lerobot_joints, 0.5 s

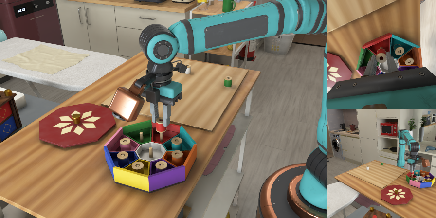R joints -38 7 88 0 84 -42, 592 413 87, 0 0 -100, -98 18 0, 27. Base. Camera 288 1107 579, 34 -79 -52, -93 -38 -2
{"j1.pos": -37.8, "j2.pos": 7.3, "j3.pos": 88.5, "j4.pos": 0.0, "j5.pos": 84.2, "j6.pos": -42.0, "grip.pos": 25, "forward.pos": 0.0, "left.pos": 0.0, "turn_left.pos": 0.0}

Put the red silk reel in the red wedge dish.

{"j1.pos": -37.8, "j2.pos": 7.3, "j3.pos": 89.9, "j4.pos": 0.0, "j5.pos": 82.8, "j6.pos": -42.0, "grip.pos": 0, "forward.pos": -0.2, "left.pos": -0.2, "turn_left.pos": 0.0}
